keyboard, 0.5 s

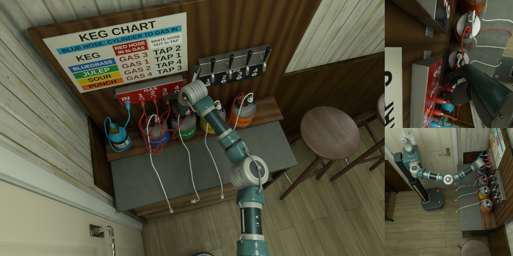R -101 932 564, -83 46 30, 50 87 5, 9, tips 16 34 124, 24 59 126, 7 58 126, -10 43 56, -22 42 51. Base. Camera 2057, 0 91 42, 100 0 0

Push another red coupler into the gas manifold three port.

> a3 f3 w8 i3 e1 j1 x9
